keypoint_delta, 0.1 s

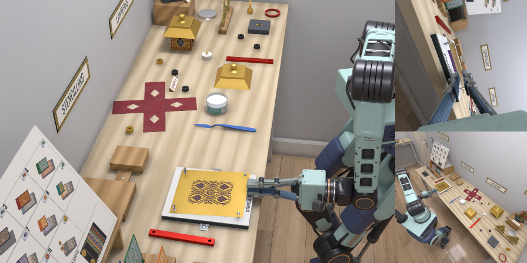R 122 1117 1148, -98 7 18, -7 -100 2, 12. Base. Camera 1157, -2 63 78, 100 3 0

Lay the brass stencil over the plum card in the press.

R514500497500495501501504501 B500500500
